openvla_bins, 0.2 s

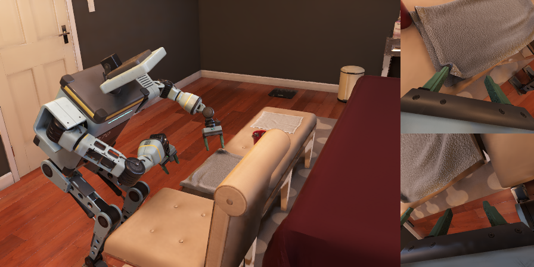R -150 177 2021, 28 68 68, -65 65 -39, 71. L 88 82 2234, 19 97 -12, -96 16 -25, 84. Camera 1546, -4 -91 -42

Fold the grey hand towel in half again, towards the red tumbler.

128 128 128 128 128 128 164 128 122 124 128 128 128 194
